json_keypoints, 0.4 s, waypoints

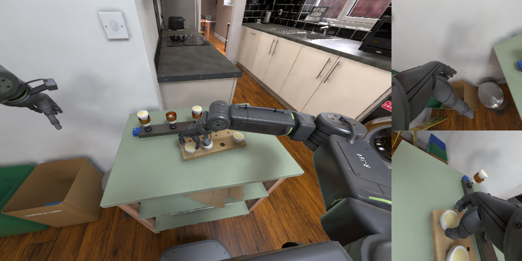R 475 -41 72, 0 0 -100, 57 82 0, 50, tips 13 9 104, 20 72 105, 5 72 105, -8 34 55, -18 33 49. L 527 381 222, 0 0 -100, -88 -48 0, 81, tips 13 10 103, 18 -89 104, 3 -90 105, -11 -90 102, -24 -88 86. Base. Head -9 44. Camera 134 -11 491, 70 -11 -70, -15 -99 0
{"right": {"points": [475.0, -41.3, 192.0, 455.1, -69.9, 71.9, 495.1, -12.3, 72.1], "thumb": [12.7, 9.4, 104.4], "index": [19.7, 71.9, 105.3], "middle": [5.2, 72.3, 105.3], "ring": [-8.0, 33.5, 54.9], "little": [-17.6, 32.9, 49.4]}, "left": {"points": [526.8, 380.8, 341.6, 482.9, 356.5, 221.6, 571.3, 404.5, 221.7], "thumb": [12.6, 10.3, 103.3], "index": [17.7, -89.0, 104.3], "middle": [3.3, -89.5, 105.2], "ring": [-10.5, -90.1, 102.1], "little": [-23.7, -87.9, 85.7]}, "base": [0.0, 0.0, 0.000], "head": [-0.152, 0.776]}

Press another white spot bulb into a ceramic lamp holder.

{"right": {"points": [474.8, -41.1, 179.6, 454.3, -71.5, 59.7, 495.7, -11.5, 59.5], "thumb": [12.7, 7.3, 104.3], "index": [19.8, 71.7, 105.3], "middle": [5.2, 71.9, 105.3], "ring": [-8.2, 33.5, 55.9], "little": [-17.2, 32.9, 49.8]}, "left": {"points": [527.2, 380.1, 342.0, 483.3, 355.9, 221.9, 571.7, 404.0, 222.0]}, "base": [-0.4, 0.1, 0.000], "head": [-0.154, 0.776]}
